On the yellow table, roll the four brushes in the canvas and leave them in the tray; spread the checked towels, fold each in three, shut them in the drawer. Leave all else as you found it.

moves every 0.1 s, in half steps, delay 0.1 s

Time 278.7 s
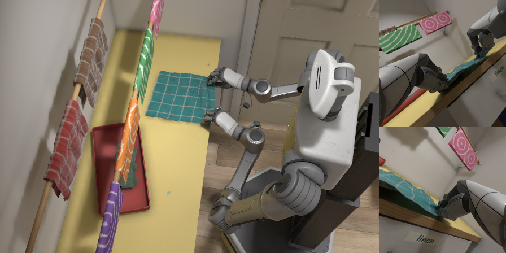C562 R528915523433568530438427529000t517544635i527552635m508555636r489551632e663891509 L525915478439568541556573462000t518455635i526445636m509446637r489448631e538898366

R501498498t504530486 L501498498t504469485
Rt504530486 Lt504469485
Rt504530486 Lt504469485
Rt504530486 Lt504469486
R504498499t504530486 L501500498t504469486
R510500498t504530486 L503500497t504469486
R516500498t504530486 L507502496t504469485
R520502497t504530486 L510502498t504469485
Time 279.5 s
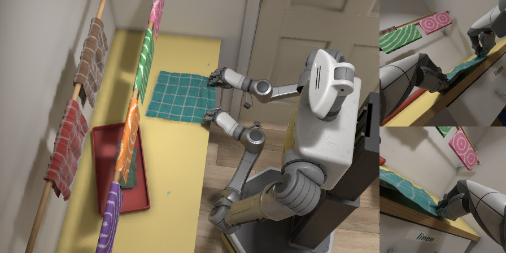C562 R529916523434568531438427529000t517544635i527552635m508555636r489551632e664890508 L525915478439568541556573462000t518455635i526445636m509446637r489448631e538898366

R520502497t504530486 L510502498t504469485
R520504497t504530486 L508502498t504469486
R516502498t504530486 L507502496t504469486
R512502499t504530486 L505502497t504469486
R508500498t504530486 Lt504469485
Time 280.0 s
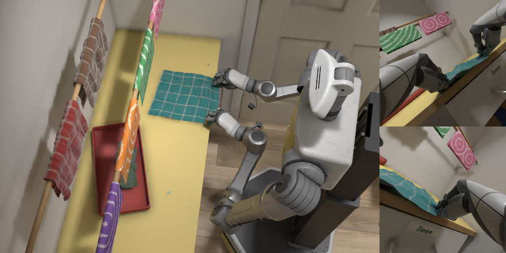C562 R534916522433568531438427529000t517544635i527552635m508555636r489551632e668888508 L527916478439568541556573462000t518455635i526445636m509446637r489448631e539898366

Rt503529486 Lt504469485
Rt504530486 Lt504469485
Rt504530486 Lt504469486
Rt503529487 Lt504470486
Rt502521491i495491496m498494496r500504500 L503500497t502478490i496512494m497506495r500496500
R503500497t500503497i498503499m499506498r500511500 Lt500497497i499495500m498494498r500492500
R505500497t498489499i500517501m499516500r500515500 L505500497t498512499i500487499m499486499r500479502
R505500497t498485500i499518500m500514499r500517501 L505500497t497516500i500483500m499486499r500484501
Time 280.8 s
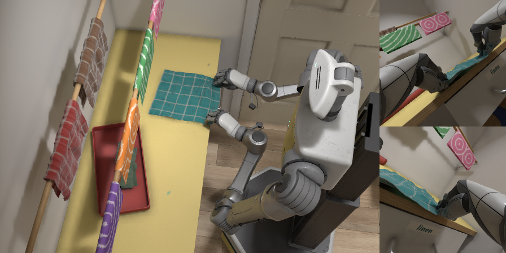C562 R535917522433568531438427529000t518545634i526555636m507556636r489555631e669888508 L528917477439568541556573462000t518454634i525443636m507444637r489445631e540899366

R503500497t497484501i499515499m500511500r500510500 Lt497517501i500487499m499488499r500491499
R503502497t499493501i498505500m500503500r500505500 L503502495i500495500m499495499r500498499
Rt500499500i499500500 L503502495t499505501r500499499
R503500497 L503502497t500499500i500502500
Rt500501500 L503500497
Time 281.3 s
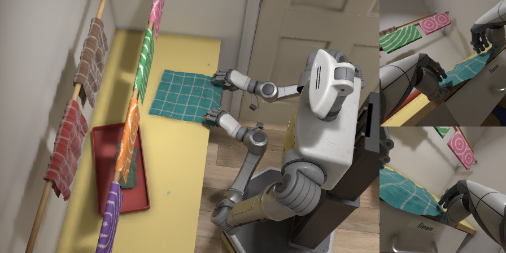C562 R535918522434568531438427529025t515529634i525572636m507571635r489571632e669887508 L528917477439568541556573462027t515472634i525428635m506429635r489429631e540899365

hold
hold
hold
R509498496e505496505 L507500496
R517500492e511492504 L515502492
R524502488e518488500 L523502486
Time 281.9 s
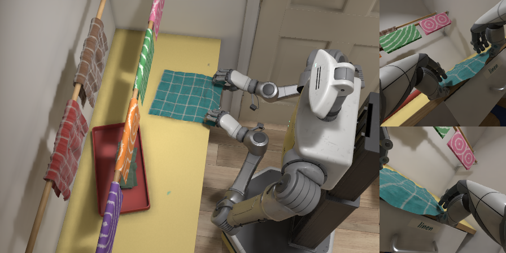C562 R536918522434568531438427529024t515530634i525571636m507571636r489571632e670887508 L529918477439568541556573462025t515470634i525429635m506429635r489429631e541899365

R528502487e520486497 L527500483
R528500487e520484497 L527500485
R524496490e518486498 L524496490
R519488493e518488498 L521486493
R515478494e516488498 L517478492
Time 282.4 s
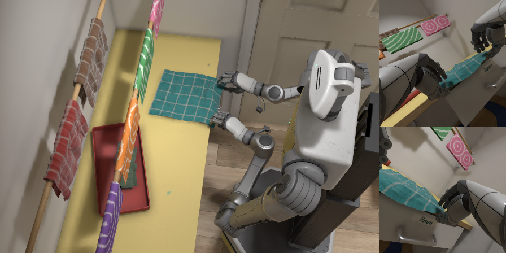C562 R542918519434568531438427529024t515530634i525571636m507571636r489571632e675883507 L535918474439568541556573462025t515470634i525429635m506429635r489429631e544901364

R511474495e514490497 L513476493
R508478498e510492498 L509480496
R504486499e504498499 L506488499
hold
L500498498
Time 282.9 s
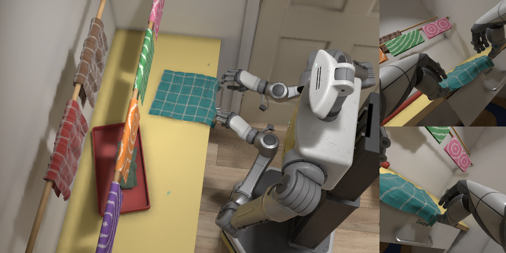C562 R545913519434568530438427529024t515530634i525571636m507571636r489571632e678881507 L538914473439568541556573462025t515470634i525429635m506429635r489429631e545901364

hold
hold
L501498498
hold
hold
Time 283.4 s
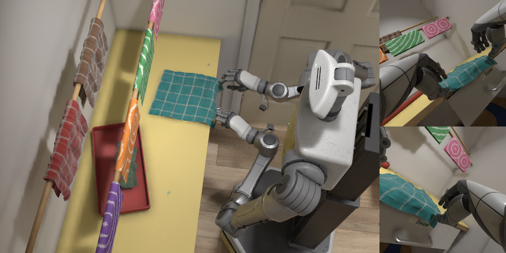C562 R545913519434568531438427529024t515530634i525571636m507571636r489571632e678881507 L538913473439568541556573462025t515470634i525429635m506429635r489429631e544901364

hold
hold
R493482498500502498500t499497500i500503500m500504500r500504500 L494482499497500497500t499504500i500496500m500496500r500496500
R482466500499502494500t499495500i500505500m500505500r500505500 L482466504497498495500i500495500m500495500r500495500e488492509
R468462504496502491500i500504500 L469464507494496491500t499504500e483488514
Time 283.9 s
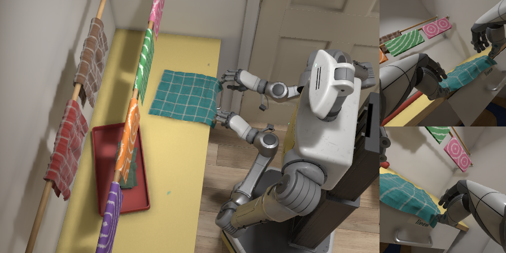C562 R544912519434569531438427529025t515530634i525572635m507571636r489572632e678882506 L537912473440569541557573461026t515470634i525429635m506428635r489428631e544901364

R454470507495502487500 L455472511493496487500e481488515
R443482510492500483500 L442482516490496484500e477488514
R433490512491498481500 L434488518490496484500e475486516
R427492513493496481500 L426492518490496486500e471484517
R424494516493496481500 L424494518492496485500e469482518
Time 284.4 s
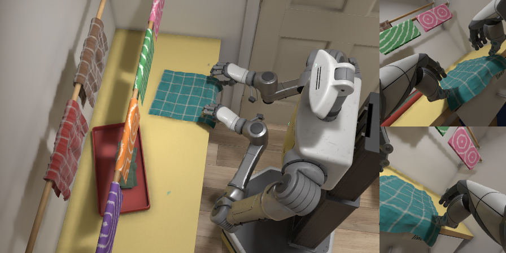C562 R532907521443578526430437534033t514525634i525575636m507576636r489576632e664886517 L525907476447578533566562458034t514474634i525425635m506424635r489424631e539898368

R422494519493498481500 L420494519492496485500e468478520
R422492519491498481500 L420494519490494484500e466474522
R426492518491496481500 L420494519490496484500e467474526
R428494517491496481500 L422494519492496483500e467474526
R426496518491494480500 L418496520491494481500e466470529
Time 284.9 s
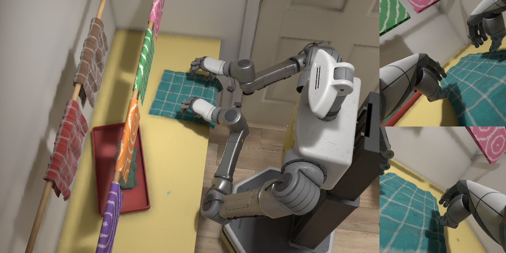C562 R512907526456588519419453535034t514525634i525575636m507576636r489576632e638883536 L505907482458588524576548456034t514474634i525424635m506424635r489424631e530892373

R424500518490492476500 L416498520491494478500e465466535
R425502520488490476500 L412502521490494474500e466462539
R425504520488490476500 L410506519490494474500e467458541
R430506517488490476500 L416508518490494474500e467456543
R440508514488490476500 L428510515490494474500
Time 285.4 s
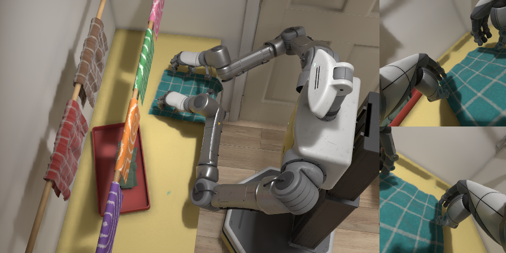C562 R493908531475596508409474532034t514525634i525575636m507576636r489576632e612874548 L483908487477596514586526457034t514474634i525424635m506424635r489424631e522883382

R457508510491490478500 L447510511492494477500
R473508507491492480500 L466512506493494481500
R486512501494494485500 L484514500495496487500
R492516500496496491500 L492516500496498493500
R495518497499498494500 L496520499497498495500
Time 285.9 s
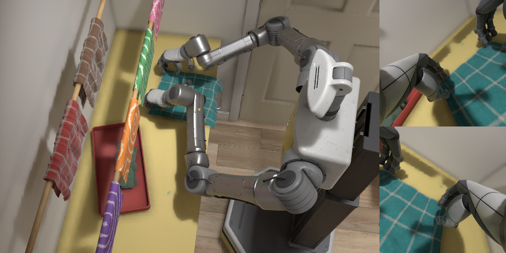C562 R483912534494600498404495526034t514525634i525575636m507576636r489576632e596865552 L471912490497600505591505460034t514474634i525424635m506424635r489424631e517876391

R498520499499498494500 L496522499499498494500
R500518498 L498520499499498496500
R500512498500500498500 L500514498499500496500
R500506498500500498500 L501506498
L501500498500500500500
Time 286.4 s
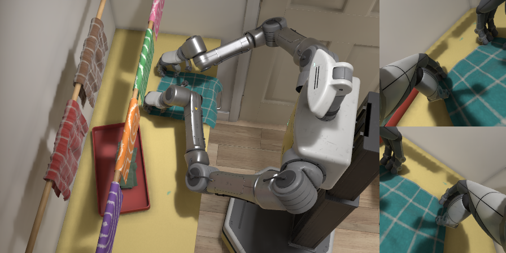C562 R482917533498600497403499525034t514525634i525575636m507576636r489576632e594866551 L470917490501600503592500461034t514474634i525424635m506424635r489424631e518876393

Lm500500501
hold
L501498498
R498500499 Lm501500500
R493500498m499501500
R489498496 L500500498
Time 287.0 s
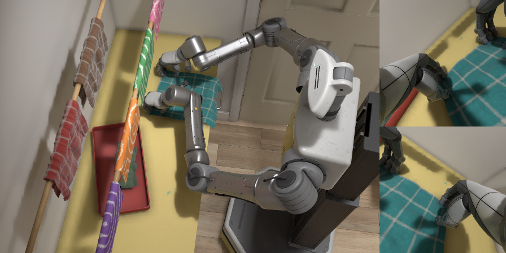C562 R481917534499600497403500525033t514525634i525575635m507575635r489576632e593866551 L470917490501600503592500461034t514474634i525424635m506424635r489424631e518876393

R485498497m500503501 L497500497
R483498498 L497498497m500500501
R483498498
R483498498 L498498499
R483500498 Lm499499500
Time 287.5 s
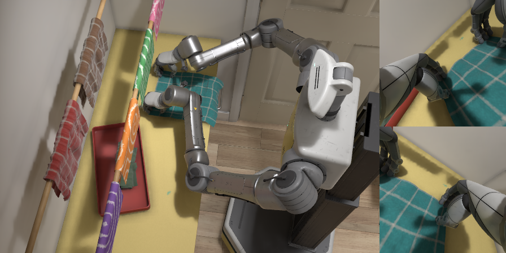C562 R477917533499600496403500525034t514525634i525575635m506575635r489576632e589866549 L469917490501600503592500461034t514474634i525425635m507425635r489424631e518875393

R483500498 L497500497m499498500
R485498497
R487498497
R489500498 L500498498m500498501
Rm500502501
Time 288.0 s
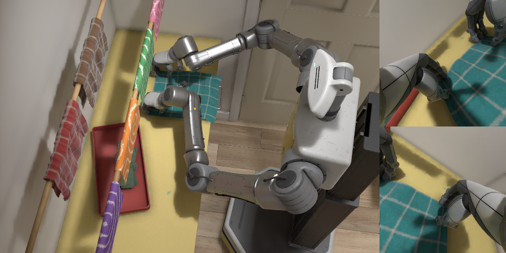C562 R473917533499600496403500525034t514525634i525575635m506575635r489576632e585866548 L469918489501600503592500461034t514474634i525425635m506425635r489424631e518875393

hold
hold
R501494498 L501494498
R501490498m500503501 L500488498
R500486498 L500484498
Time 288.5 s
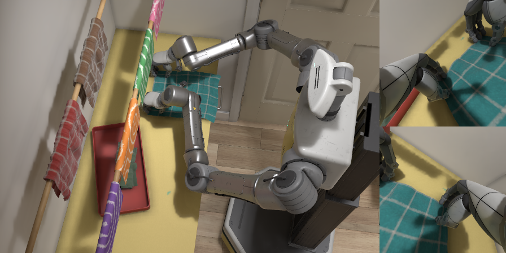C562 R472917533499600496403500525034t514525634i525575635m506577636r489576632e585866548 L469917489501600503592500461034t514474634i525425635m506423636r489424631e518875393

R500482498m500499500 L498480499m500501500
R500482498m500498499 L496482499
R498486499 L493488498
R492490500 L487492499
R488490501 L484494500
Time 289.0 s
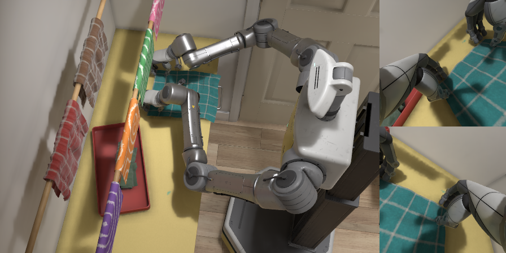C562 R472914534499600496403500525034t514525634i525575635m506576635r489576632e584865548 L467914490501600503592500461034t514474634i525425635m506424636r489424631e517874393

R489492498 L484496500
R493496498 L487498499
R496498499 L494496499
hold
R501496498
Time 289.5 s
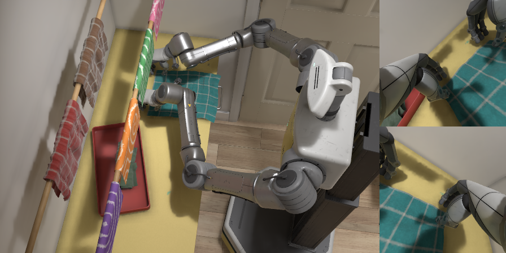C562 R469913534499600496403500525034t514525634i525575635m506576635r489576632e582864548 L463913490502600503592500461034t514474634i525425635m506424636r489424631e515872394

hold
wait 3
R500502502 L500502498
R499508504500500502500 L497508497500500502500
R499514504 L495514497e498498500
R499514504501500504500 L495516497501500504500e498498500
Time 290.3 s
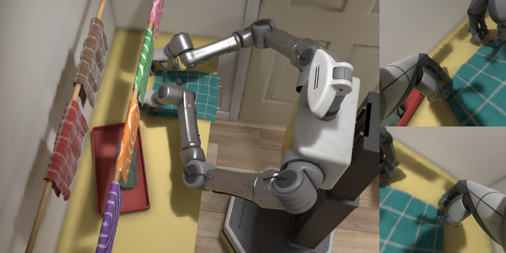C562 R469914535499600496403499525034t514525634i525575635m506576635r489576632e582864548 L463915490501600503592500461034t514474634i525425635m506424636r489424631e516872394

R500514502 L498512499
R502512500 L501510496
R501508498 L501508498
R501502498
hold
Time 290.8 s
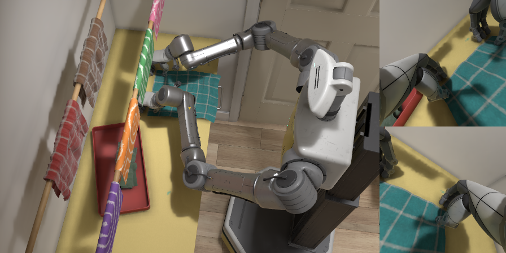C562 R469917535497600497403498525034t514525634i525575635m506576635r489576632e582866547 L462918490499600504592502461034t514474634i525425635m506424636r489424631e516872394

hold
hold
R503504497t501503500i500496500m500497500r500496500 L503504497t501497500i500503500m500505499r500503500
R505504497t501505500i500495500m500495500r500494500 L505504495t501495500i500504500m500506499r500505500
R507502496i500495500r500494500 L507504494i500504500
R507502496t501504500i500495500m500495500r500494500 L505504497t501496500i500504500m500505500r500505500
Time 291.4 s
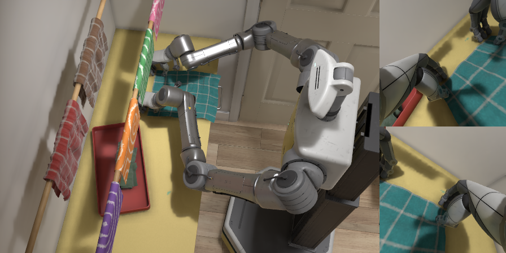C562 R469917535497600497403498524027t515528634i525571636m506572635r489571632e583866547 L463918490500600503592502460027t515472634i525428635m506429635r489427631e516873394

R505502497t501504500i500495500m500495500r500494500 L505504497t501496500i500504500m500504500r500505500
R505502497i500495500m500495500r500494500 L505504497i500504500m500504500r500505500
R507502496t501503500i500494500m500495500r500494500 L507504494t501496500i500505500m500505500r500505500
R507502496t501504500i500494500m500495500r500494499 L507504494i500505500r500505500
R507502496i500494500m500495500r500494499 L507504496t501497500i500505500m500504500r500505500
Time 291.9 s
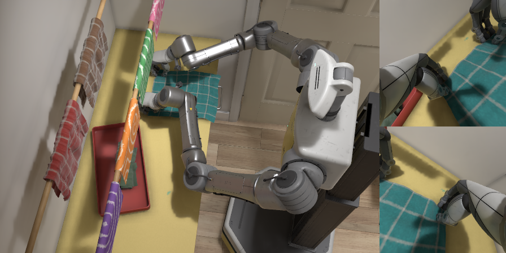C562 R471917535497600497403498524014t516534634i525564636m506565635r489562632e584866547 L464918489500600504592502460016t516467634i525434635m506436635r489435631e516873393

R507502496t500503501i500494500m500495500r500494500 L507504496t500497500i500505500m500505500r500505500
R507502496t500503501i500494500m500495500 L507502496t500497500i500505500r500505500
R507502496t501504500i500493499m500495500r500495500 L507502494t500497501i500505500m500505500r500505500
R507504496t501506500i500492498m500495500r500495500 L507502494t500498501i500505500m500505500r500505500
R508504498t501506500m500495500 L507502496t500497501i500506500m500505500r500505500
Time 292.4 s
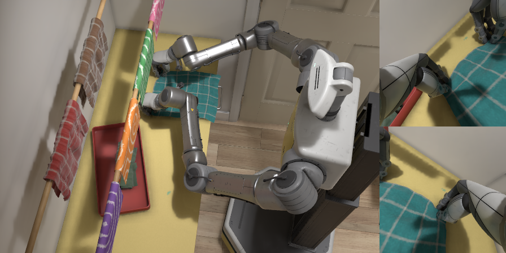C562 R472917535497600497403498524002t517538635i525556636m506557636r489554632e585867547 L465918489499600504592502461003t517461634i525441636m506442635r489443631e517874392

Rt501506500m500494500 Lt501496500i499506499m500505499r500505500
Rt501507498i498495499m500496499 L503504497t501495500i499507498m500506499
Rt502519493i496489496m500493496 Lt500497500i499504499m500503499
Rt504530487i495483492m499490494 Lt501488496i498509497m500505497
Rt504532486i495482492m499489495 Lt503476490i496515494m500509495
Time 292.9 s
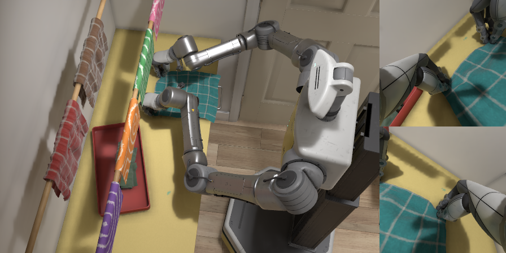C562 R472917534497600497403498524000t517540635i525554636m507555636r489551632e586867548 L466917488499600504592502460000t517459635i526444636m506444637r489448631e517875392

Rt504532486 Lt504469486i495519492m499511494
Rt504531486 Lt504469487
Rt504532486m499491495 Lt504469487
Rt504531487 Lt504469487
Rt504531486m499490495 Lt504469487
Rt504530486m499491495 Lt504470487
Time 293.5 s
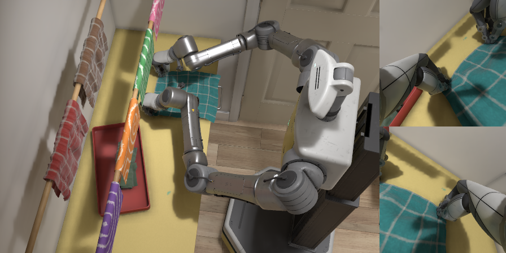C562 R472917534497600497403498524000t517542635i524548634m506554636r489551632e586867548 L466917488499600504592502460000t517459635i525444636m506445636r489448631e517875392

R500504500t502521491i499496498m500497497r500505500 L500504498t502479491i498511496m501503497r500495501
R500504500502500500500t500502497i502513502m501510500r500511500 Lt500498497i500495499m501492499r500485501
R498502500t498488500i501520502m501512499r500524502 L498504500t498511499i500484499m501484499r500482500
R498502499t498485500i501521501m500514500r500517500 Lt498514500i500482499m500485500r500487499
R498502499502500500500t497485501i500521499m500514500r500509499 L498502500499500502500t497516501i500483499m500487500r500491499
R500502498t498488501i500516499m500508501r500502499 Lt498514501i500494500m500495500
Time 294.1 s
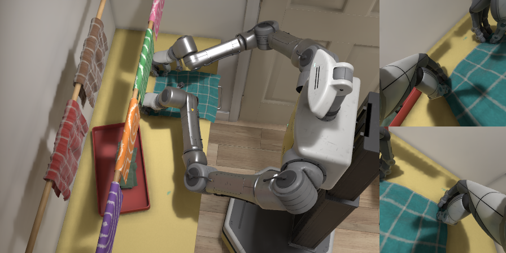C562 R472917535497600497403498524016t516535633i525567635m507568635r489572632e585867547 L465918489499600504592502461020t516465633i525429635m507429635r489431631e517874392

R500502498502500500500t498490501i500508499m500503500 L500502498t498511501i500500501m500499500
Rt499492501i500498501r500501500 L500502498t498509501i500502501
R501502498t499493501i500495501 Lm500501500
Ri500495501 Lt499505501
Lt499504501
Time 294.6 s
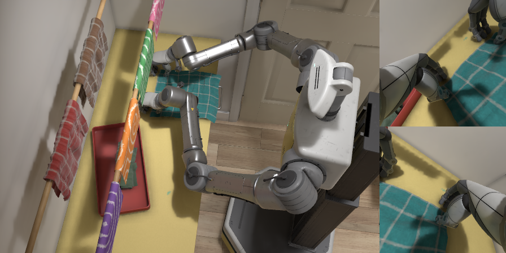C562 R471917535497600498403498524031t515526634i525574635m507573635r488573631e584867547 L465918489499600503592502460032t514475634i525427636m507427635r489427631e517874393

Rt499497500 Lt500503501
R504502499500500502500 Lt500502501
R504502499501500504500t500498501 L501504498501500504500t500501501
R504502499503500505500t500499501 L501504498501500506500
Lt500500501
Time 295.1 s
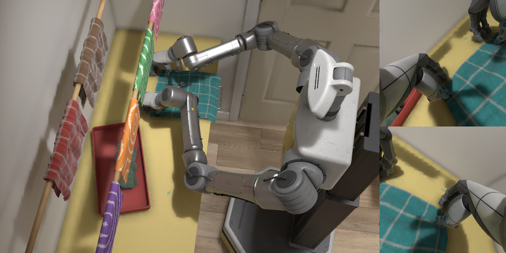C562 R471917535496600499403496524030t515526634i525573635m507573635r488573631e585867547 L465917489497600503592504460032t514475635i525427636m507427635r489427631e517874393

R501504498500500502500t500500501 Lt500499500
L501506498t500499500
Lt500498500
Rt500503500i500498500m500499500r500498500 Lt501496500i500503500m500501501r500501500
R504506499t501507499i500495500m500495500r500495500 L501506498502498501500t501493500i500506500m500504501r500505500
R506506499500500502500t501508499i500495500r500495500 L503506495t501493500i500506500m500505500
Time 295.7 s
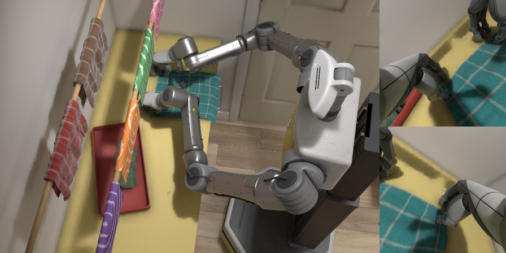C562 R471917535495600499403495524029t515527635i525572635m507573635r488572631e586867547 L465917489496600503592505460029t515473635i525429636m507427636r489427631e517874392

R505506497i500495500m500495500r500495500 L505506495501500504500t501493500i500506500m500506500r500505500
R505504497501500504500t501505500i500495500m500495500r500495500 L505506495501500504500t501493499i500506499m500506499r500505500
R505504497i500495500m500495500r500495500 L505506495t501493500i500506500m500506500r500505500
R507504496501502504500t501503500i500494500m500495500r500495500 L505506495503500503500t501493500i500506500m500506500r500505500
R507504496501502504500t501504500i500494500m500495500r500494500e508502500 L505506497t501495500i500505500m500505500r500505500
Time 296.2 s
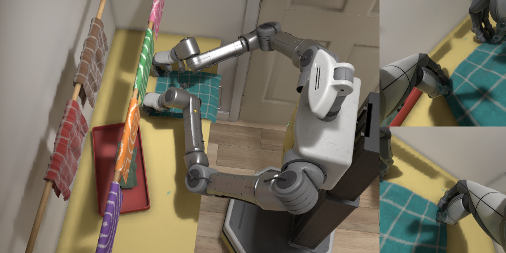C562 R473917534493600500403493524012t516536634i525564636m507564635r489564632e588868547 L466917489495600504592507461011t516464635i525438636m507436635r489436631e518876391

R507504496501500504500i500494500m500495500r500494500e509502502 L507506494503500503500t501493500i500506500m500506500r500505500
R506504499501500504500t500503501i500494500m500495500r500494500 L507506496501500504500t501493500i500506500m500506500r500505500
R508504498501500506500t500503501i500494500m500495500r500494500 L507506496501500506500i500506499m500506500r500505500
R507504496t501504501i500493499m500495500r500494500 L505506497i500506498m500507499r500505500
R507504496501500504500t501505500m500495500 L507508496503500503500t501491497i499506498m499504498r500506500
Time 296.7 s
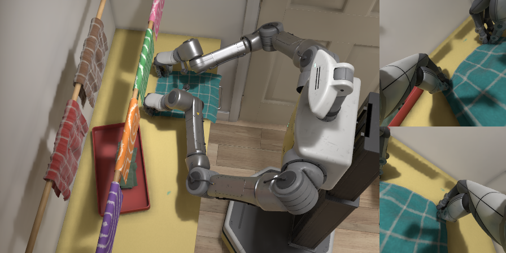C562 R474917534489599501404489524000t517542635i525556636m507557636r489555632e590869548 L468917488490599506591511461000t517458636i526444636m507442637r489443631e518877390

Rt501506500m500494500 Lt502480493i497511496m499507496
Rt501507500m500498499 Lt504470487i495516493m499510494
Rt501509497i498497499m500495497 Lt504467485i494518492m499511494
Rt502520492i497490496m499491495 L501506498t504468485
Rt504529487i495484493m499487494 Lt504469486
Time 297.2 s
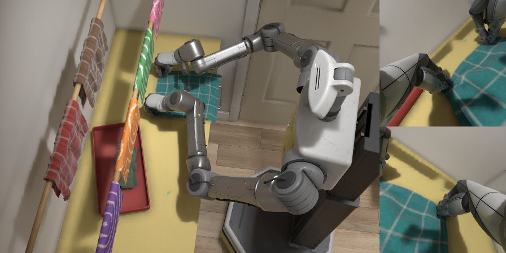C562 R474917534487599501404488524000t517544636i525553635m507558637r489552632e592870547 L468917488489599507591513461000t518455635i528448635m506443636r489449631e519878389

R502506500t504532485i495484492m498486493 Lt503471487i493513494
Rt504531486 Lt503474487
Rt504531485i494485493 Lt503475487
Rt503528487m501489495 Lt503475488i493513494
Rt503527487 Lt503475488
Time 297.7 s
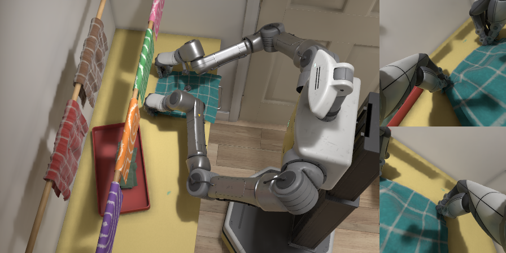C562 R474917534487599501404488524000t518549634i526555636m504552635r489552632e592870547 L468917488489599507591513461000t519450633i528448635m506443636r489449631e519878389

Rt503527487 Lt503476488
Rt503527487i495480491 Lt503476488i494517492
Rt503527487 Lt503476488
Rt503527487 Lt503476488
R502500500t503527487 L501504496t503476488
R502498500t503527487i494482492 L501500496t503476488
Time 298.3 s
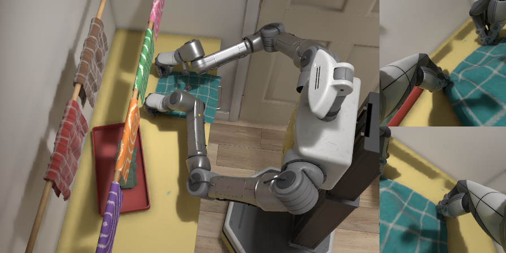C562 R475917534487599501404488524000t518549634i527554636m505553636r489552632e592870547 L468917488489599507591513460000t519449633i527445636m506443636r489449631e519878389

R502494500t503527487 L501496496t503476488
R502488500t503527487 L501490496t503476488
R504484499t503527487i495480491 L501486496t502476488
R504482499t503527487 L503484497t502477488m500504498
R503482497t503527487 L503484497t502478489
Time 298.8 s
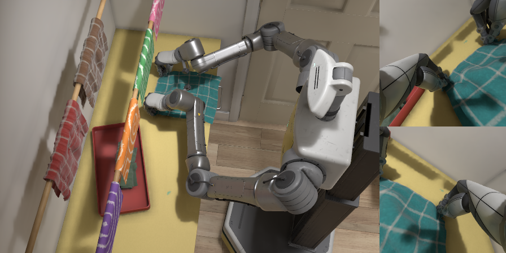C562 R475915534488599501404488524000t518549634i526555636m506547633r489552632e592869548 L468915488490599507591512461000t519448633i527444636m506451632r489449631e518878388

R501484498t503526487 L503484497t502478489
R501488498t503526487 L501486498t502478489
R501490498t503526487 L501490498t502478489
Rt503526487 L501494498t499499500i497506498m501496502r500498500
Rt503526487 L501496498t499499500i497505498r500496500
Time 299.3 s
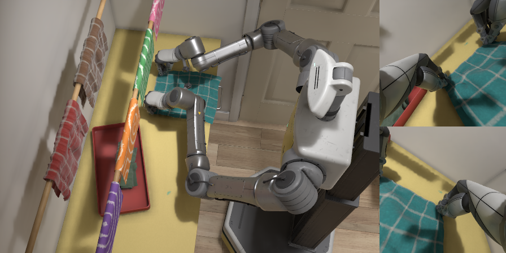C562 R475912534488599501404488524000t518550634i527555636m506546633r489552632e592868549 L469912488490599506591512461000t519448633i527444636m506451632r489449631e518878388

Rt503526487 Lt500502500i498503499m501496502
Rt503526487 Lt499504500i498502499m500496502
Rt499496501i498500500m501508503r500504500 Lt499505500i499502499m500496502
Rt499495501i499501500 Lt499503500
Rt499495500 Lt500501500i499503499m500496502
